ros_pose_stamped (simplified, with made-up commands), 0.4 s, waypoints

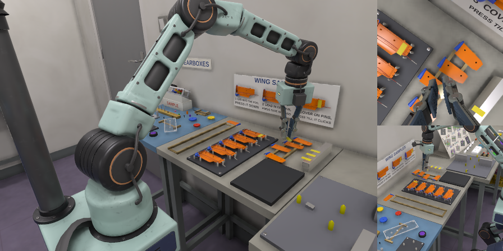R 625 -69 59, 9 10 -99, 76 -64 0, 12. Base. Camera -116 -423 423, 59 71 -38, 75 -66 -7
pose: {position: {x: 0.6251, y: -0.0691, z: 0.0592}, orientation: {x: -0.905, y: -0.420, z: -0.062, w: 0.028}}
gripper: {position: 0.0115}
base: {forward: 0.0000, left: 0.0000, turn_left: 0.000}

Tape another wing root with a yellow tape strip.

pose: {position: {x: 0.6123, y: -0.0312, z: 0.0607}, orientation: {x: -0.956, y: -0.286, z: -0.071, w: 0.020}}
gripper: {position: 0.0090}
base: {forward: -0.0002, left: 0.0002, turn_left: 0.000}
